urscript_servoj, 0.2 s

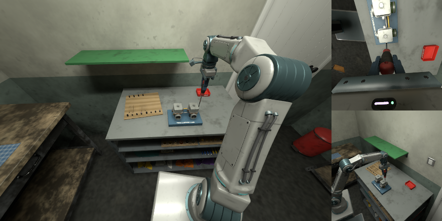R joints 14 24 24 78 -13 80 91, 595 9 295, 0 -5 -100, 99 15 0, 31. Torso joints 509. Camera 3 161 672, 69 9 -72, 13 -99 0
servoj([0.2500, 0.4261, 0.4232, 1.3538, -0.2270, 1.4037, 1.5939])
rq_move(183)
set_torso([0.509])

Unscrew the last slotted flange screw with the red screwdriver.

servoj([0.1960, 0.4430, 0.3454, 1.3172, -0.1931, 1.4355, 2.0536])
rq_move(203)
set_torso([0.510])
